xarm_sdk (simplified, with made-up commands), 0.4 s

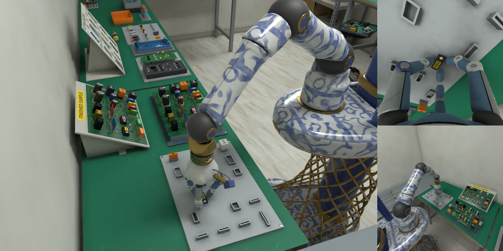R 535 268 22, 0 1 -100, 98 18 0, 30, tips 0 -23 146, 20 11 147, -20 11 147. Base. Camera 632 792 697, -10 -78 -62, -99 14 -2
arm.set_servo_cartesian([534.5, 268.0, 21.7, 180.0, -0.4, 100.2])
arm.set_gripper_position(178)
arm.move_thumb(0.0, -22.8, 146.2)
arm.move_index(20.2, 11.2, 146.5)
arm.move_middle(-19.7, 11.2, 146.8)
base.move(0.0, 0.0, 0.0)

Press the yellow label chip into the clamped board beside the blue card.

arm.set_servo_cartesian([534.6, 268.1, 18.4, 179.9, -0.5, 100.2])
arm.set_gripper_position(34)
arm.move_thumb(0.0, -18.0, 147.2)
arm.move_index(13.6, 7.8, 146.6)
arm.move_middle(-11.5, 6.5, 147.0)
base.move(0.1, 0.0, 0.0)
